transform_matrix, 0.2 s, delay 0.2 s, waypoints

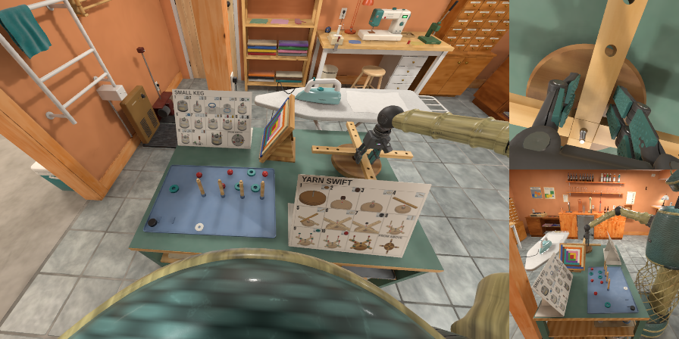R 786 -485 895, 0 0 -100, 2 100 0, 52. Base. Head 3 50. Camera 127 3 1565, 64 4 -77, 6 -100 0
matrix: -1.000 0.025 -0.002 0.786 0.025 1.000 0.001 -0.485 0.002 0.001 -1.000 0.895; gripper: 0.052
base: 0.000 0.000 0.000
head: 0.057 0.875

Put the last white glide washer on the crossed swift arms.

matrix: -1.000 0.031 -0.003 0.781 0.031 1.000 0.000 -0.470 0.003 0.000 -1.000 0.955
head: 0.067 0.870
